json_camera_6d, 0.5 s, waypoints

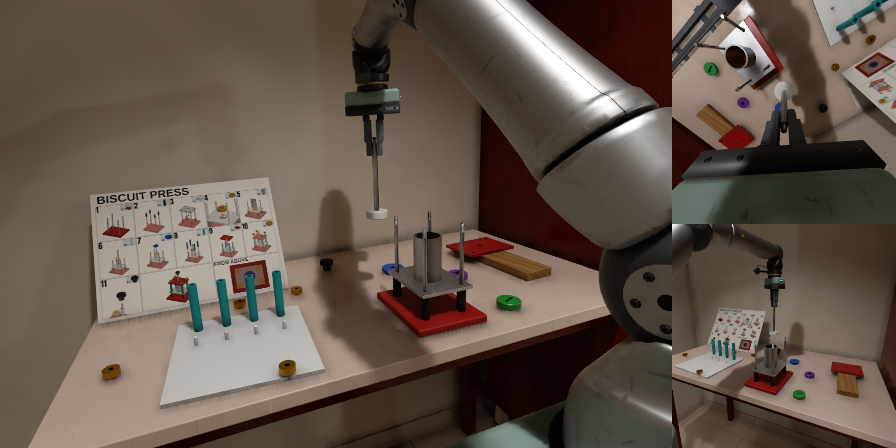R 83 -160 839, 6 97 25, -98 1 21, 11. Base. Camera 387, -6 -97 -24
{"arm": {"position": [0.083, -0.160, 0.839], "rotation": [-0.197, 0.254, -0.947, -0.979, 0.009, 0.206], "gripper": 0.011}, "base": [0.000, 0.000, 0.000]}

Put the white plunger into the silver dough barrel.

{"arm": {"position": [0.152, -0.164, 0.756], "rotation": [0.092, 0.241, -0.966, -0.994, 0.080, -0.075], "gripper": 0.000}, "base": [0.000, 0.000, 0.000]}
